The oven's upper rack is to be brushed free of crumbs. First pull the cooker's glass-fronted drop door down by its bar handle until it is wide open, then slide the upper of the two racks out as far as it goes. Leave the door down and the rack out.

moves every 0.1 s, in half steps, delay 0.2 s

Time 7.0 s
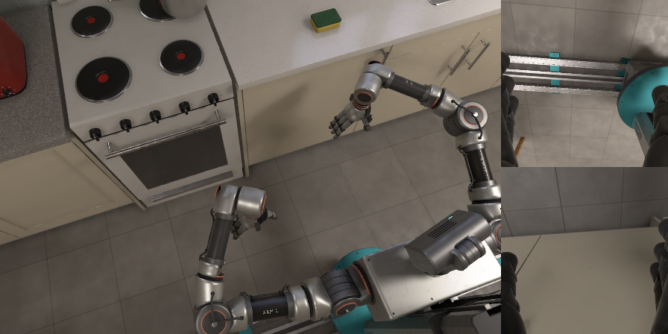C566 R588810429500600500405500468126t500425645i523574647m500574647r477574647e667763405 L493803331500600500595500532126t500576645i523426647m500426647r477426647e465770257

R500534500e500534500 L500534500e500534500
R500532500e500532500 L500534500e500534500
R500528500e500530497 L500530500e500530500
R500522500e500528497 L500522500e502526501
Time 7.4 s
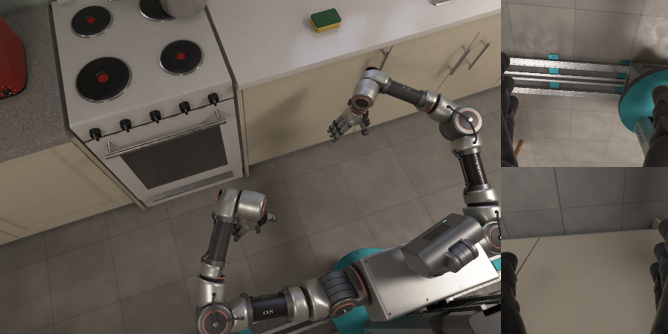C566 R588817429500600500405500468126t500425645i523574647m500574647r477574647e667771405 L493810331500600500595500532126t500576645i523426647m500426647r477426647e465778257

R500516500e498520499 L500514500e502518501
R500508500e500510500
hold
hold
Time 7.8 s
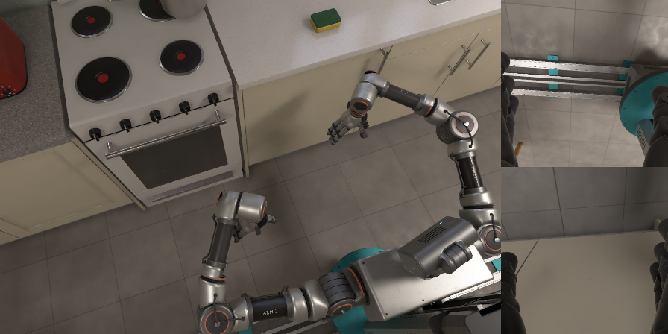C566 R588820429500600500405500468126t500425645i523574647m500574647r477574647e667775405 L493814331500600500595500532126t500576645i523426647m500426647r477426647e465782257

hold
L488494508505492497500t500497500i500503500m500503500r500503500
L474486517511484494500t500491500i500509500m500509500r500509500e497520497
L464480527515480492500t500488500i500512500m500512500r500512500e496526499
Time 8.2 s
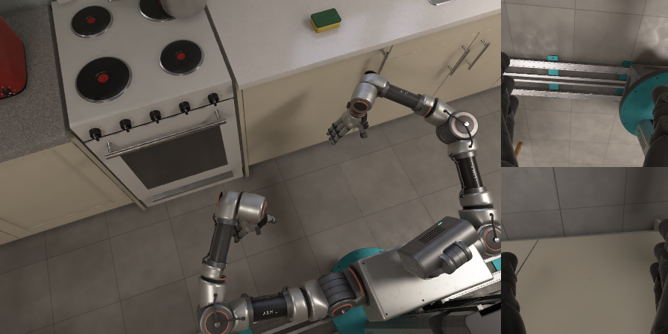C566 R588820429500600500405500468126t500425645i523574647m500574647r477574647e667775405 L492813332501600502594499534126t500575645i523427647m500427647r477427647e465783257

L457476534518474492500t500490500i500511500m500511500r500511500e496524499
L454474534521472491500t500492500i500511500m500511500r500511500e498518496
L453474533521472491500t500493500i500511500m500511500r500511500e498516496
L454472534521472491500t500494500i500511500m500511500r500511500
